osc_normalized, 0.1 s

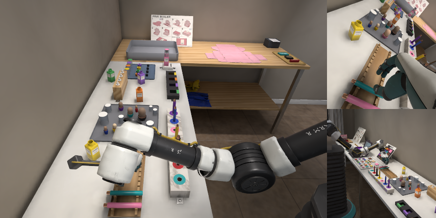R 583 -276 92, 5 -2 -100, -2 -100 2, 24, tips 15 27 124, 24 66 126, 7 67 125, -10 40 66, -21 39 59. Base. Camera 479 109 620, -3 -82 -57, -100 1 3

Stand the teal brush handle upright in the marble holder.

[0.005, 0.018, -0.054, 0.009, 0.009, 0.014, 0.50, 0.000, 0.000, 0.000, 0.000, 0.000, 0.000, 0.000, 0.000, 0.000, 0.000, 0.000, 0.000, 0.000, 0.000, 0.000, 0.000, 0.000, 0.000]
